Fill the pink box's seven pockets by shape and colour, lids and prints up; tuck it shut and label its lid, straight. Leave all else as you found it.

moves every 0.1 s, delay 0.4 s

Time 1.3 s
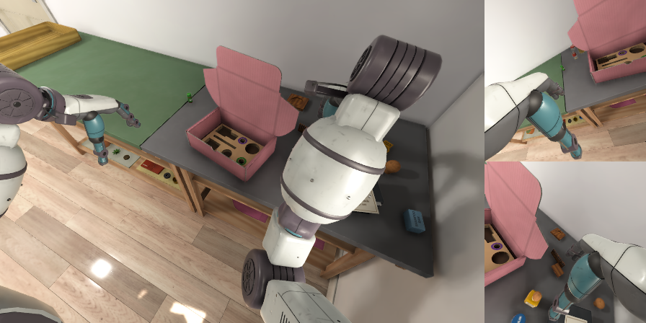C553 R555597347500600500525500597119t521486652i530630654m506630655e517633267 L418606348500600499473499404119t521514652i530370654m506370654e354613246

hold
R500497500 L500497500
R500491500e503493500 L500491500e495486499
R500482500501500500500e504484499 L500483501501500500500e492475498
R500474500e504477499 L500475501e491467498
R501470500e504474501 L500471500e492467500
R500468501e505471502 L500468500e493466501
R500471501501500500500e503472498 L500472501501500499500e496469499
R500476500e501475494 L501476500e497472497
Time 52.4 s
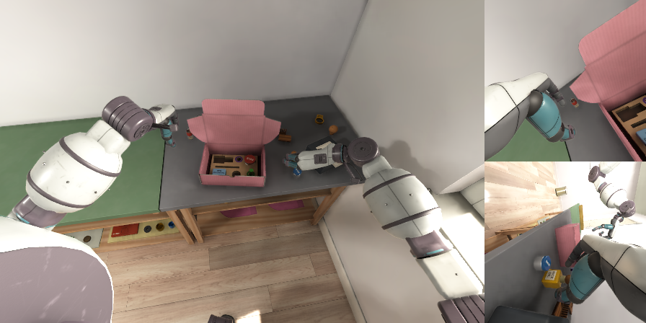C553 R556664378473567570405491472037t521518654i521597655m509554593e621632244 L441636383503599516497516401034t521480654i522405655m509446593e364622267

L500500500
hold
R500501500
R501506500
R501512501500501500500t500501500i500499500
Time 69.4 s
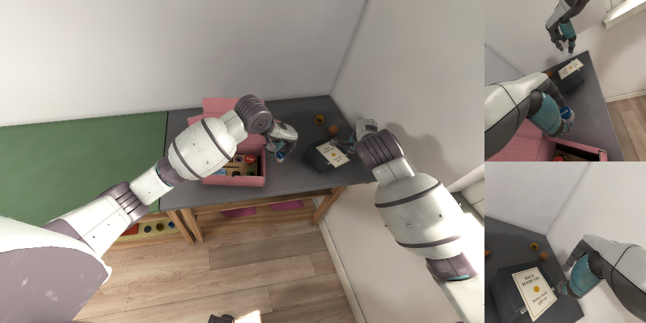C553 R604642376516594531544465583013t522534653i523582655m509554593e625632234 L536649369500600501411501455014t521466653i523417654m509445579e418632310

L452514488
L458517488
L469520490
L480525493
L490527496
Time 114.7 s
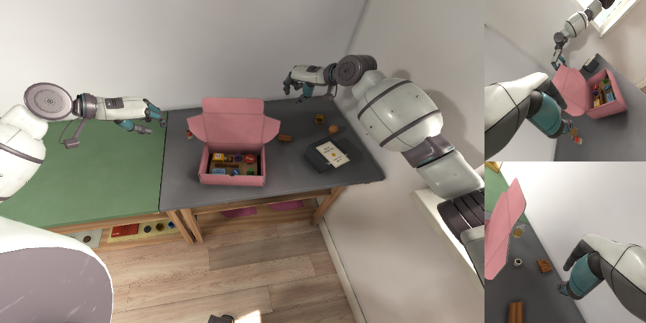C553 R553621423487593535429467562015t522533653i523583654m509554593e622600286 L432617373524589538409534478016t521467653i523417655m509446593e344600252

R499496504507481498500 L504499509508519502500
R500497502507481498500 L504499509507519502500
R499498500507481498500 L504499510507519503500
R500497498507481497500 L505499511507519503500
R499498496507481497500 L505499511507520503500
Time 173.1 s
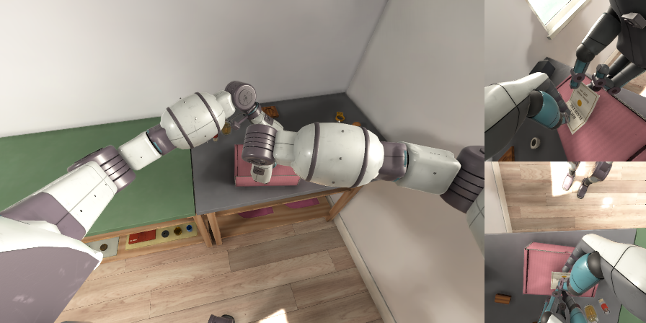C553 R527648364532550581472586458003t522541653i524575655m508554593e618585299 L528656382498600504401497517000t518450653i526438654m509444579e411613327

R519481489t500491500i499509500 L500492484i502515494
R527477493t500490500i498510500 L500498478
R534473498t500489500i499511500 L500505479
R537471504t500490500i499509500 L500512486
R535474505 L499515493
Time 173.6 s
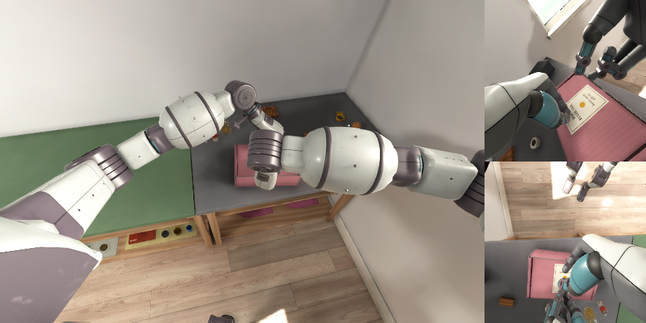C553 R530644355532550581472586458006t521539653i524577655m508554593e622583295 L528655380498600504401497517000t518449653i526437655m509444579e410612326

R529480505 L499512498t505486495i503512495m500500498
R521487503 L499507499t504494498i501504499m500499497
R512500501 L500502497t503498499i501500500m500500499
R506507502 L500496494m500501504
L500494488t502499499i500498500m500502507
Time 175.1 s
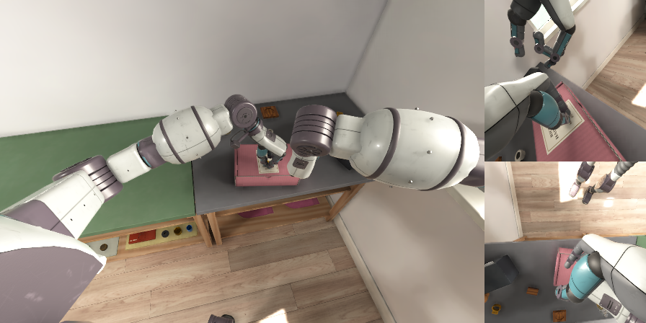C553 R552629356532550581472586458030t521523653i522592655m508554593e640571283 L528657364498600505401497517000t518451653i526438655m509445585e404616321

L490470495t503517501i498482501m500500503
L480466490t503525500i497474501m500500504
L471466486t501522500i497476499
L465466484
L464466484i499494499
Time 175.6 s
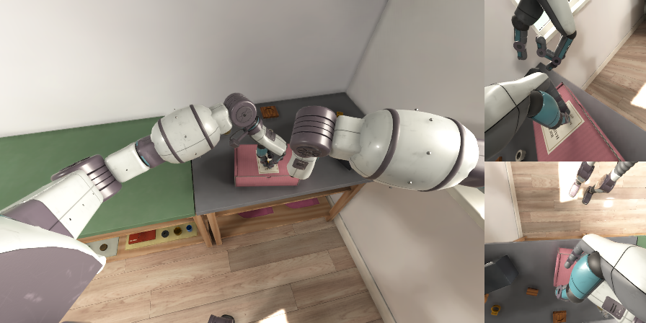C553 R552629355532550581472586457030t521523653i522592655m508554593e640571283 L527654362498600504401497517000t518451653i525436655m509446589e402615320

L465469484
L469472486
L475480489
L481488492
L488499495
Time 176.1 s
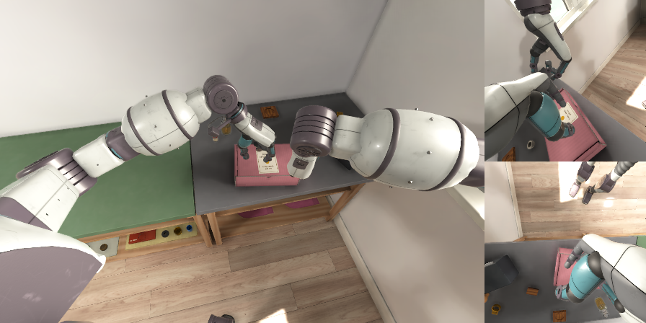C553 R552629356532550581472586458030t521523653i522592655m508554593e640571283 L513636356498600505401497517030t521477654i522408655m509446593e389607319

L494505498
L498506500
hold
L500501500
hold
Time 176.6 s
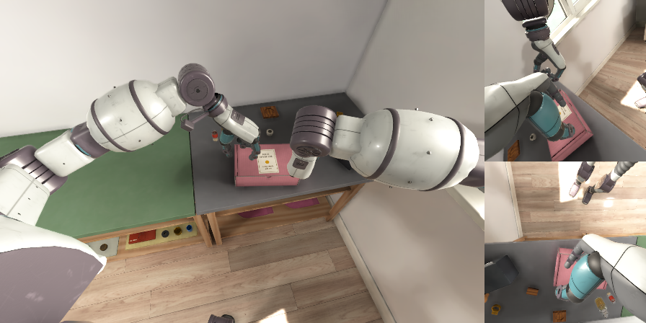C553 R552629356532550581472586458030t521523653i522592655m508554593e640571283 L501628351498600505401497517031t521477654i522407655m509446593e377600315

hold
hold
hold
hold
hold
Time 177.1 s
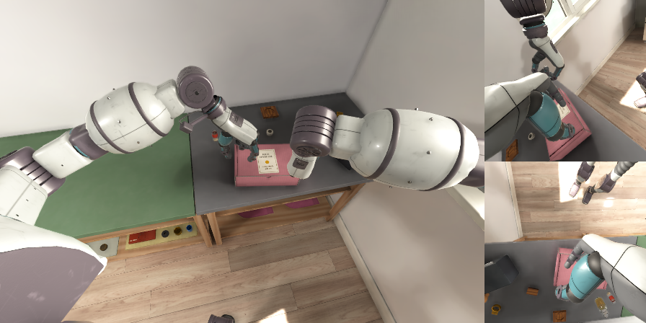C553 R552629356532550581472586458030t521523653i522592655m508554593e640571283 L501629351498600504401497517031t521477654i522407655m509446593e377601314

hold
hold
hold
hold
hold
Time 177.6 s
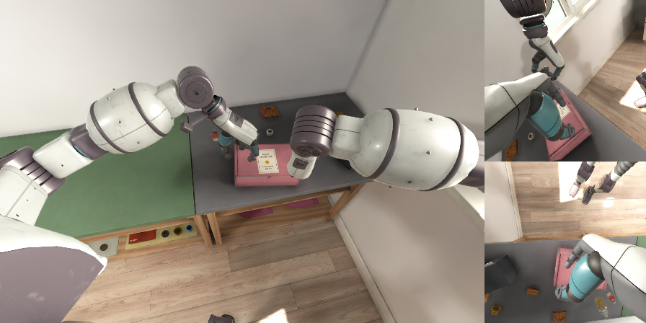C553 R552629356532550581472586458030t521523653i522592655m508554593e640571283 L501629351498600504401497517031t521477654i522407655m509446593e377601314

hold
hold
hold
hold
hold
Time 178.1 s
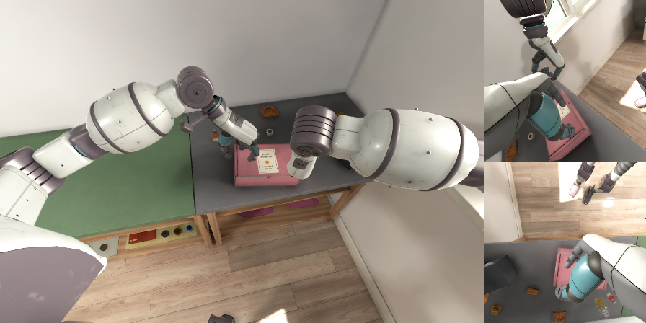C553 R552629356532550581472586458030t521523653i522592655m508554593e640571283 L501629351498600504401497517031t521477654i522407655m509446593e377601314

done
